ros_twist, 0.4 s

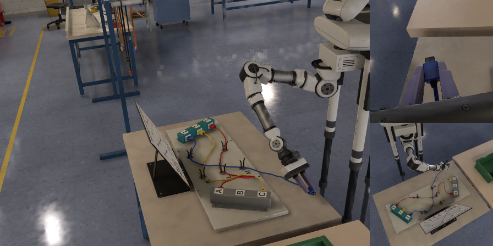R 440 407 68, -39 71 -58, 88 48 0, 23. Base. Camera 955 1673 1080, -2 -89 -46, -99 6 -8

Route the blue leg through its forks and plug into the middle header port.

twist: {linear: {x: 0.185, y: -0.019, z: 0.087}, angular: {x: 0.00, y: -0.01, z: -0.66}}
gripper: {position: 0.000}
cmd_vel: {linear: {x: 0.000, y: 0.000}, angular: {z: 0.000}}
